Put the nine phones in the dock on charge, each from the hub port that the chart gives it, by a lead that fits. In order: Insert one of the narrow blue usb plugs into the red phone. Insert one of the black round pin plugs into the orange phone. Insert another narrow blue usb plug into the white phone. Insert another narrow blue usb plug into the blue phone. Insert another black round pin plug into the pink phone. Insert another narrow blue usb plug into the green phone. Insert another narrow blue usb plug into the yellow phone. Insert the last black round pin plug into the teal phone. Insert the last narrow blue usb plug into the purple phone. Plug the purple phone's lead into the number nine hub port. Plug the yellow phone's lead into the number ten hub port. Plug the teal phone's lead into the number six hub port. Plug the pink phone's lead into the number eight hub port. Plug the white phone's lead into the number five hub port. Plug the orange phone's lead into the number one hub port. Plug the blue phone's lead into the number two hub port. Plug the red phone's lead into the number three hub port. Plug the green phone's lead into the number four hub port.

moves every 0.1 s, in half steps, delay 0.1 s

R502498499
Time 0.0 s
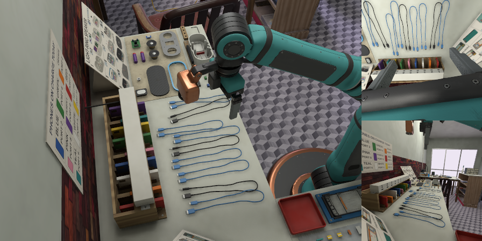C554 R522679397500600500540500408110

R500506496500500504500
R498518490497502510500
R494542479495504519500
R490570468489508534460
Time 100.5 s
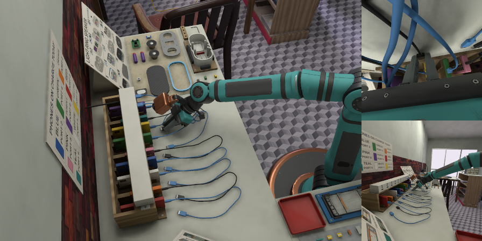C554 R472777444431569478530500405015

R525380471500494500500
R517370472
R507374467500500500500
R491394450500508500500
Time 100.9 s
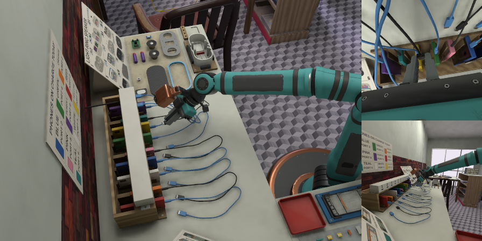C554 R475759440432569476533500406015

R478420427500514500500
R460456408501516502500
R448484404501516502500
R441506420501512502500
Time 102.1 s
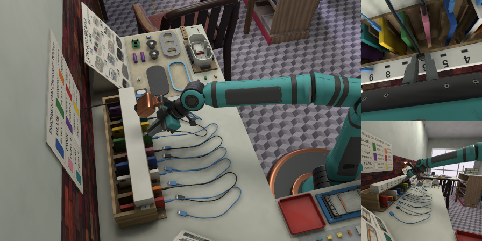C554 R461747418429569484522500402015

hold
hold
hold
hold
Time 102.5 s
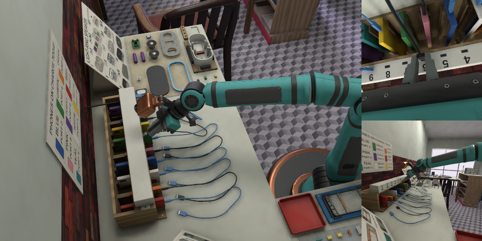C554 R461747418429569484522500402015

hold
hold
R499496498
R497496497
R492496495
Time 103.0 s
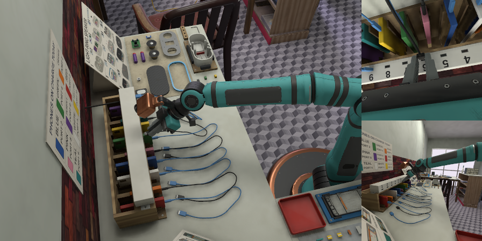C554 R461747418429569484522500402015

R488496496
R485496495
R485496495500498500500
R484496493
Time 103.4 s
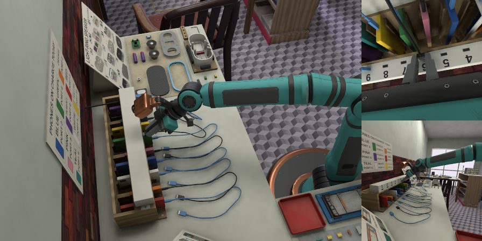C554 R459747417430569484522500402015

R481496495
R481496495
R483496494
hold
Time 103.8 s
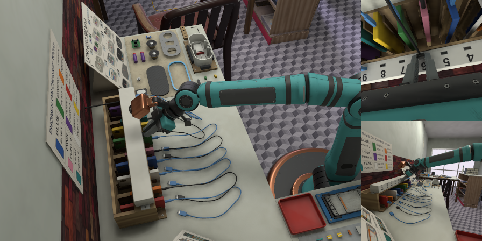C554 R457747417431570484523500403015

hold
R495496498501500502500
R502496499500500500510
R504496499500500500509
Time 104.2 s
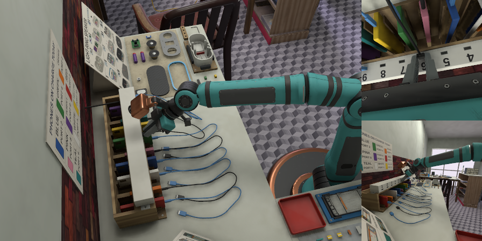C554 R457747417431571484523500403015

hold
hold
R506494500
R507490502501500502500
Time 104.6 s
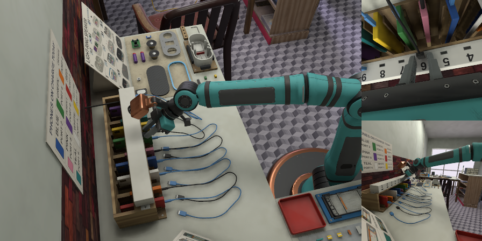C554 R457747417431571484523500403024

R515482501
R535472497499502503500
R560466490499506503500
R590474478499510503500
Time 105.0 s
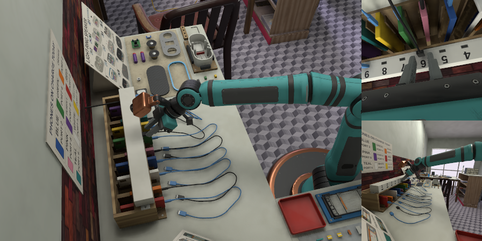C554 R460744417431570484522500403024

R606492468501514502500
R600530464501514502500
R578568468500514500476
R545606478
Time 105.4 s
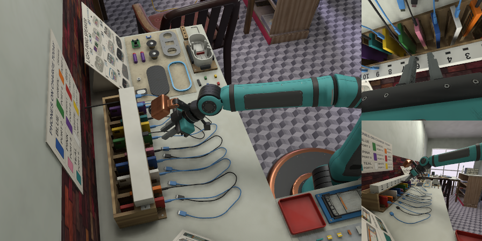C554 R475745412429569489515500401024

R522628490
R503630497
R496618500
R494588500
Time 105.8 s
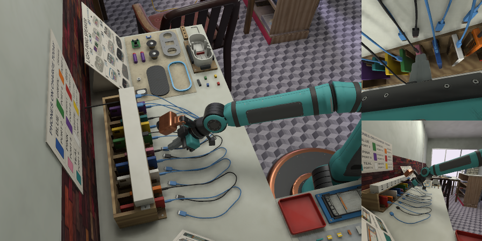C554 R479765410429569491512500401000

R494562500
R494536502
R495516504500500500526
R495506504
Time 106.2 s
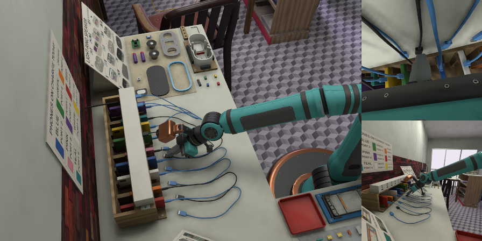C554 R477776410429570491512500401000

hold
hold
hold
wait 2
R500500500502504499500
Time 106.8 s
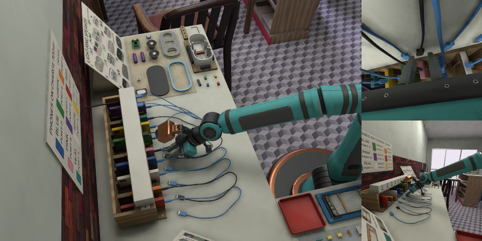C554 R476776411429570491512500401026

R498504501503508501500
R498510501501510502500
R498514501
R500510500
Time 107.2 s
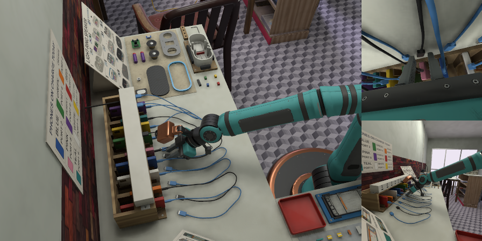C554 R476778411428569494508500400026

hold
hold
hold
R502498499500500500474
hold
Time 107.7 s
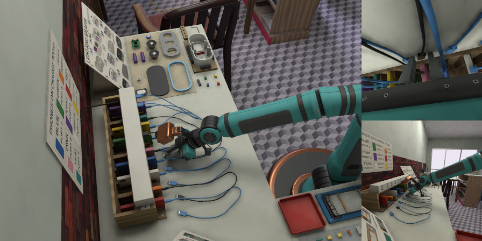C554 R476779411428569495507500400026

hold
hold
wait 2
R506488500
R511478500
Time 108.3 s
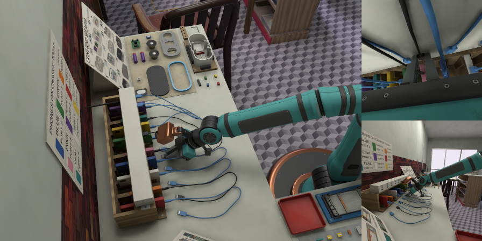C554 R476779411428569495507500400015

R523454500500498500500
R532428499500496500500
R536396499500494500500
R531374503500492500500
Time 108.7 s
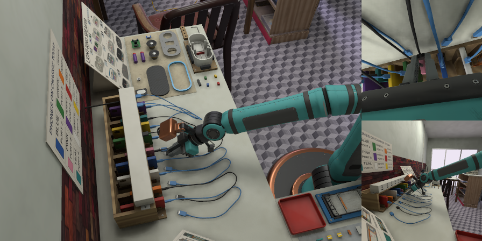C554 R479772411428569494509500400015

R518366513
R501372525500494500500
R479398551500494500500
R462424575500492500500
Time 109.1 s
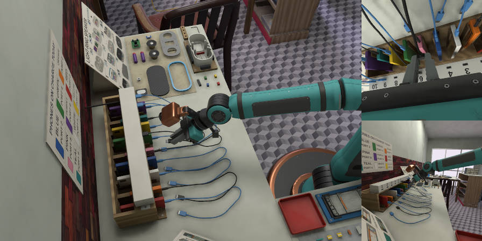C554 R482753413429570492512500401015

R446454600500490500500
R436474612500488500500
R427492612501488502500
R420506599501490502500
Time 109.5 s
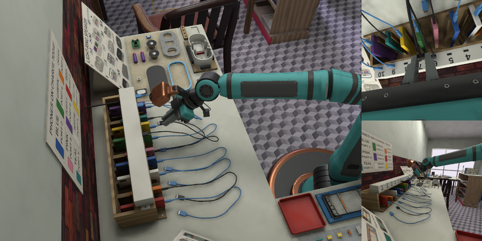C554 R472743429430570487518500402015

R420516571
R427520543
R447514518
R468508506
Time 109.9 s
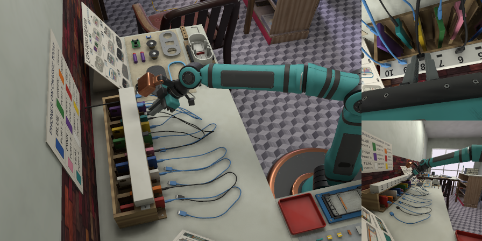C554 R459746441430570484522500402015

R485500499
hold
hold
hold
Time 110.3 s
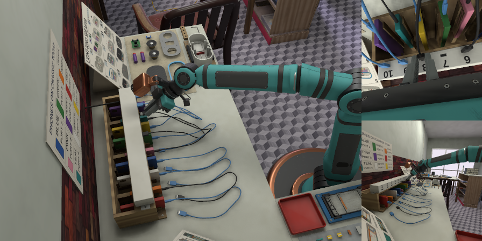C554 R456747441430570485522500402015

hold
hold
hold
hold
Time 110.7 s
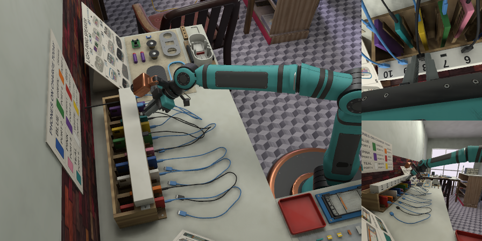C554 R456747441430570485522500402015

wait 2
R504498499499498503500
hold
R502498499499498503500
R495496498
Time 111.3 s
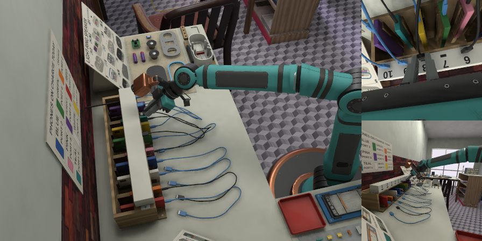C554 R456747441429569484522500403015

R490496497
R487496494
R485498495
R483496494
